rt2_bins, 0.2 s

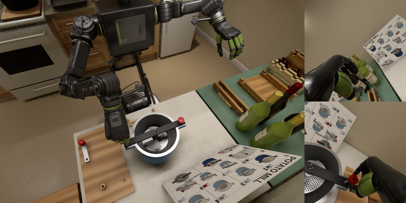R 611 -216 217, 1 0 -100, 99 -16 1, 13, tips 15 27 124, 15 65 125, 7 45 63, -10 43 56, -22 41 51. L 476 324 337, 45 10 -89, -89 2 -45, 50, tips 15 -14 124, 21 -79 126, 4 -79 125, -13 -80 122, -27 -82 110. Base. Camera 849 -214 759, -53 24 -81, 41 91 0

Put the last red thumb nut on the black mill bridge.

0 128 130 126 128 128 128 255 128 128 128 128 128 128 128 128 128 128 128 128 128 128 128 128 128 128 128 128 128 124 128 128 128 128 128 128 128 128 128 128 128 128 128 128 128 128 128 128
